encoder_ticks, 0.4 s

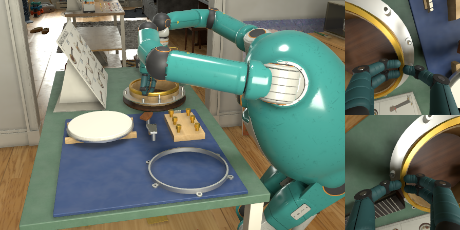R joints 104 86 -63 114 -81 91 152, 479 -272 57, 4 1 -100, 13 99 1, 3, tips 0 -10 129, 12 10 131, -12 10 131. L joints 124 26 -72 78 -87 95 161, 504 -84 57, 4 1 -100, 14 99 2, 3, tips 0 9 129, 12 -12 130, -12 -11 130. Torso joints 363. Base. Camera 281 1234 568, 9 -91 -41, -100 -10 0
3232,3022,1331,3344,1130,3087,3774,3,0,-10,129,12,10,131,-12,10,131,3454,2343,1231,2935,1058,3133,3878,3,0,9,129,12,-12,130,-12,-11,130,363,0,0,2048

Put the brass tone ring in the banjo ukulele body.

3227,3022,1330,3346,1127,3082,3774,0,0,-1,123,12,2,126,-12,3,127,3448,2344,1228,2939,1054,3128,3878,0,0,-1,121,12,-4,126,-12,-4,126,362,0,0,2048
